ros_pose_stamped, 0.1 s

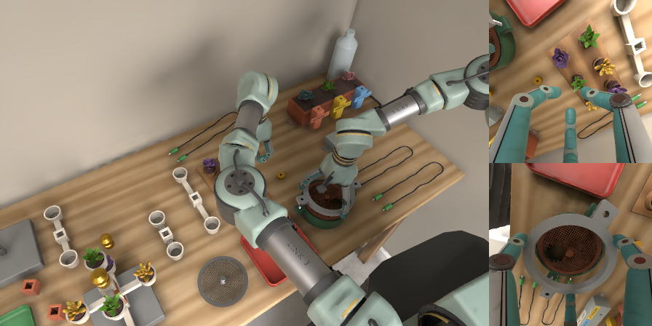R 469 3 92, 1 0 -100, 100 -6 1, 136, tips 0 -78 147, 65 38 147, -64 37 147. L 638 166 135, 0 1 -100, -11 99 1, 35, tips 0 26 147, 22 -12 146, -22 -13 146. Base. Camera 94 461 918, 54 -27 -80, -41 -91 3
right_pose: {position: {x: 0.4685, y: 0.0030, z: 0.0922}, orientation: {x: 0.730, y: 0.684, z: 0.002, w: 0.002}}
right_gripper: {position: 0.1361}
right_thumb: {thumb_x: 0.0000, thumb_y: -0.0782, thumb_z: 0.1474}
right_index: {index_x: 0.0651, index_y: 0.0383, index_z: 0.1471}
right_middle: {middle_x: -0.0643, middle_y: 0.0373, middle_z: 0.1474}
left_pose: {position: {x: 0.6381, y: 0.1656, z: 0.1348}, orientation: {x: 0.056, y: -0.998, z: -0.003, w: 0.002}}
left_gripper: {position: 0.0353}
left_thumb: {thumb_x: 0.0000, thumb_y: 0.0259, thumb_z: 0.1465}
left_index: {index_x: 0.0220, index_y: -0.0124, index_z: 0.1463}
left_middle: {middle_x: -0.0225, middle_y: -0.0128, middle_z: 0.1464}
base: {forward: 0.0000, left: 0.0000, turn_left: 0.000}

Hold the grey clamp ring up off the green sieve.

right_pose: {position: {x: 0.4842, y: -0.0153, z: 0.1410}, orientation: {x: 0.741, y: 0.671, z: 0.001, w: -0.003}}
right_gripper: {position: 0.1215}
right_thumb: {thumb_x: 0.0000, thumb_y: -0.0556, thumb_z: 0.1517}
right_index: {index_x: 0.0349, index_y: 0.0207, index_z: 0.1506}
right_middle: {middle_x: -0.0366, middle_y: 0.0218, middle_z: 0.1513}
left_pose: {position: {x: 0.6378, y: 0.1657, z: 0.1349}, orientation: {x: 0.057, y: -0.998, z: -0.003, w: 0.002}}
left_gripper: {position: 0.0354}
left_thumb: {thumb_x: 0.0000, thumb_y: 0.0253, thumb_z: 0.1465}
left_index: {index_x: 0.0219, index_y: -0.0124, index_z: 0.1462}
left_middle: {middle_x: -0.0223, middle_y: -0.0128, middle_z: 0.1463}
